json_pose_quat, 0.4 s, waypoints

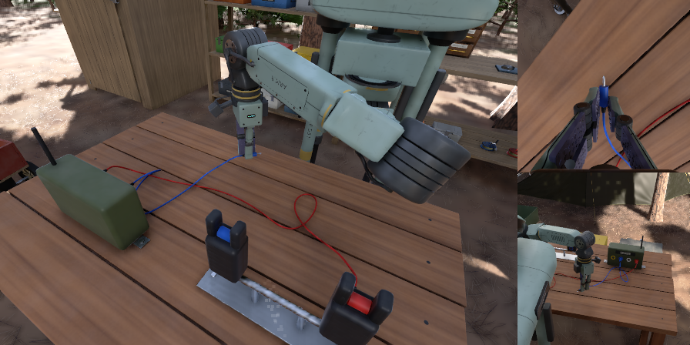R 413 -251 61, -3 2 -100, 80 60 -2, 11. Base. Camera 915 -39 434, -73 -26 -63, -36 93 4
{"arm": {"position": [0.413, -0.251, 0.061], "rotation": [0.018, -0.448, -0.894, 0.000], "gripper": 0.011}, "base": [0.000, 0.000, 0.000]}

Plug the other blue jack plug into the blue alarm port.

{"arm": {"position": [0.449, -0.222, 0.072], "rotation": [0.012, -0.705, -0.709, -0.008], "gripper": 0.000}}
